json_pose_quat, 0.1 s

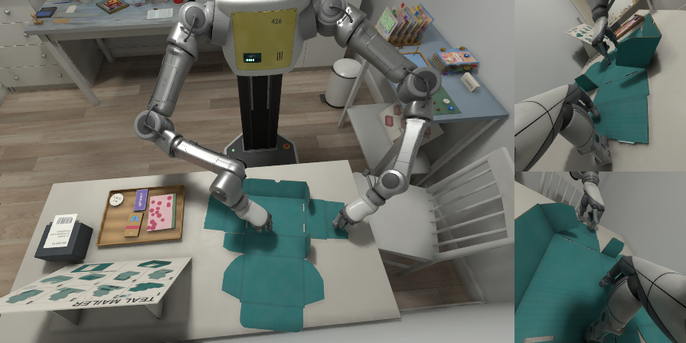R 674 -66 18, 3 2 -100, 58 82 4, 58, tips 10 -4 134, 16 93 139, 7 48 68, -11 46 60. L 693 238 7, 14 -12 -98, -42 89 -16, 22, tips 15 -24 122, 17 -77 124, 7 -47 80, -11 -43 71. Base. Camera 963 -89 873, -51 3 -86, 8 100 -1
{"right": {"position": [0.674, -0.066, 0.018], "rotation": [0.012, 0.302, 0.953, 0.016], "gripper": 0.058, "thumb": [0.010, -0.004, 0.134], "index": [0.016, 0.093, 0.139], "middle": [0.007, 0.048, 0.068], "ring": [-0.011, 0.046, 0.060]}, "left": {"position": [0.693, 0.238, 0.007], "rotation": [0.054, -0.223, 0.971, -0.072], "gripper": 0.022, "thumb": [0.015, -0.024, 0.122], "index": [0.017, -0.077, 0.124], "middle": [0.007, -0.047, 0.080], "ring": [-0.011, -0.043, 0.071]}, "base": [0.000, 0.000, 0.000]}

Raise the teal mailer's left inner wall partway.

{"right": {"position": [0.673, -0.067, -0.005], "rotation": [0.003, 0.302, 0.953, -0.002], "gripper": 0.043, "thumb": [0.012, 0.043, 0.131], "index": [0.019, 0.062, 0.136], "ring": [-0.011, 0.046, 0.061]}, "left": {"position": [0.694, 0.235, 0.004], "rotation": [0.052, -0.222, 0.971, -0.072], "gripper": 0.021, "thumb": [0.015, -0.025, 0.122], "ring": [-0.011, -0.043, 0.072]}}
